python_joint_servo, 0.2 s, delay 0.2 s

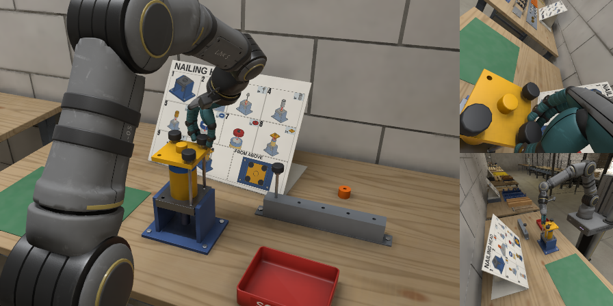R joints -3 24 -7 92 45 57 -89, 528 79 222, -1 -1 -100, 46 89 -1, 30, tips 13 17 105, 20 60 105, 5 60 105. Torso joints 568. Base. Camera -174 -268 605, 82 33 -47, 38 -92 0
arm.servo_j([-0.055, 0.423, -0.128, 1.597, 0.779, 0.990, -1.547])
arm.gripper.move(0.030)
arm.move_thumb(0.013, 0.017, 0.105)
arm.move_index(0.020, 0.060, 0.105)
arm.move_middle(0.005, 0.060, 0.105)
torso.move(0.568)
base.move(0.000, 0.000, 0.000)

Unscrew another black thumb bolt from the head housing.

arm.servo_j([-0.448, 0.217, -0.371, 1.897, 0.368, 0.428, -0.408])
arm.gripper.move(0.031)
arm.move_index(0.020, 0.061, 0.105)
arm.move_middle(0.005, 0.061, 0.105)
